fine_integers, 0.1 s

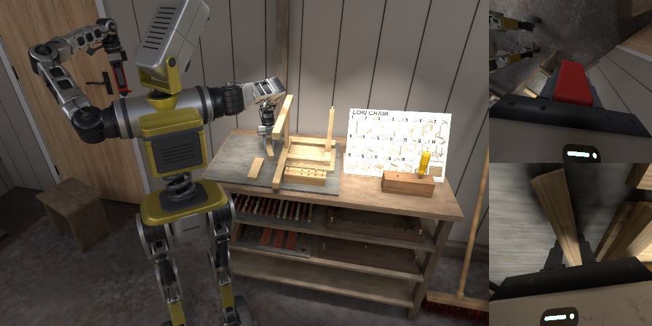R 387 -517 795, -25 8 -97, -30 -95 0, 29. L 479 116 1225, 0 -2 -100, 100 1 0, 42. Base. Camera -943 83 1620, 80 -28 -53, -35 -93 -4
38742,-51678,79468,-30389,4709,4009,2901,47871,11624,122541,21980,22288,-274,4177,0,0,0

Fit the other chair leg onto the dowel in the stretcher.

38739,-51679,80719,-30386,4716,3975,22,47850,11615,122650,21979,22287,-269,3175,3,0,0
